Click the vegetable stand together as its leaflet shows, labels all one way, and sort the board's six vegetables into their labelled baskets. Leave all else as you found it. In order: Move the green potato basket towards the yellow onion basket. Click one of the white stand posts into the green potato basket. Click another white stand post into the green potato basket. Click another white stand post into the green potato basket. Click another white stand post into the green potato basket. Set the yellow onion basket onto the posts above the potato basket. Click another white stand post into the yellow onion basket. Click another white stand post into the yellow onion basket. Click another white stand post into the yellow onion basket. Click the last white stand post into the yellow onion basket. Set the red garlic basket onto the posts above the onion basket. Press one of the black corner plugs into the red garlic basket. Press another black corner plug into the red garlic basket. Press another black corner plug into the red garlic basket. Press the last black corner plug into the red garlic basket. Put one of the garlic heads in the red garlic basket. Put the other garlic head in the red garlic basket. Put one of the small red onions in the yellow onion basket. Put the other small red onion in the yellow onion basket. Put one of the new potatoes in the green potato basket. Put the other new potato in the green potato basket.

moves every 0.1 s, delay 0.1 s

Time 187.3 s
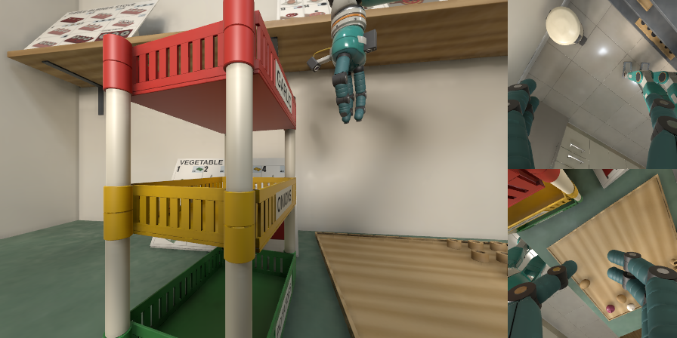C500 R552479333500600500565500576036t500473645i512526647m488526647e608441287 L368495192500600500589500545126t500575645i512426647m488426647e401454126 E473500

R551535483500501500500
R551535485
R551535488
R552536493499501499500
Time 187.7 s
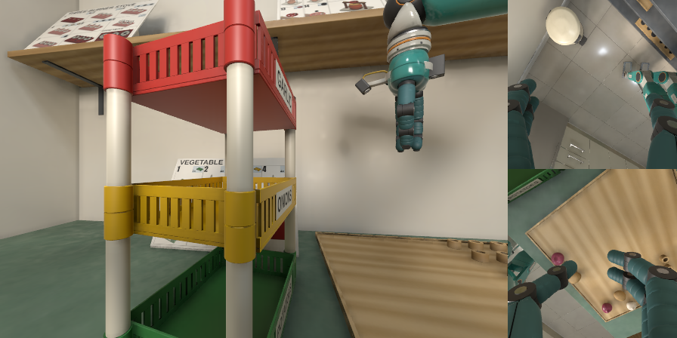C500 R571493327500600501566499575036t500473645i512526647m488526647e625455274 L368495192500600500589500545126t500575645i512426647m488426647e400454126 E473500

R553536498e522526472
R553536504e516523477
R552535509e512518480
R552535510500501500500e508512485
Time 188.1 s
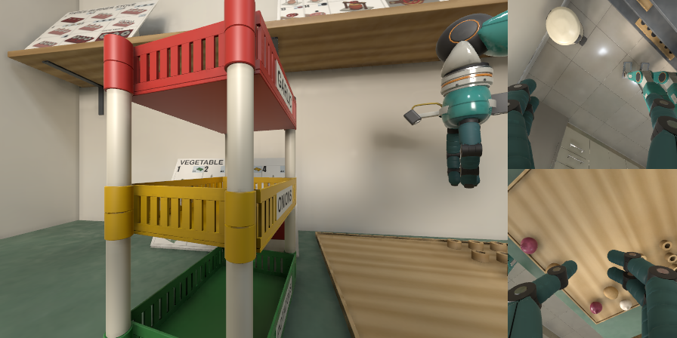C500 R594509328500600500567500574036t500473645i512526647m488526647e633465263 L368495192500600500589500545126t500575645i512426647m488426647e400454126 E473500

R553535511e506508488
R553535511500501499500e503504494
R552535511e501502498
R552535511e498494504
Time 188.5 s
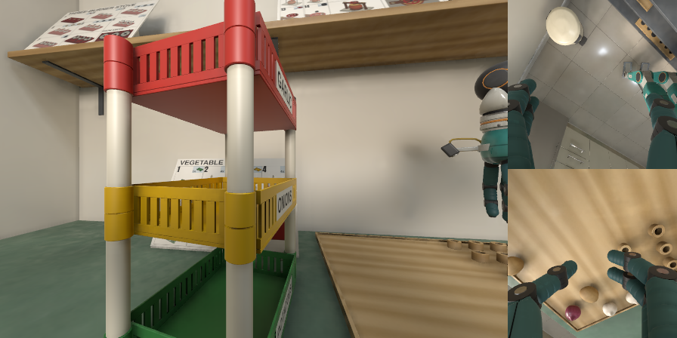C500 R620526334500600499568500573036t500473645i512526647m488526647e634467260 L368495192500600500589500545126t500575645i512426647m488426647e400454126 E473500

R552534511e494485511
R547531510500501499500e491485516
R537528508e489488520
R522527506e490492518
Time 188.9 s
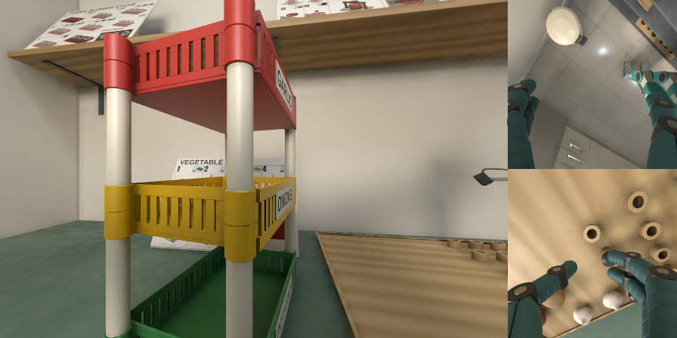C500 R639538338500600499569501573036t500473645i512526647m488526647e631461267 L368495192500600500589500545126t500575645i512426647m488426647e400454126 E473500

R509526502e492496514
R502515501e496498507
R500506500501500500500e499499501
hold
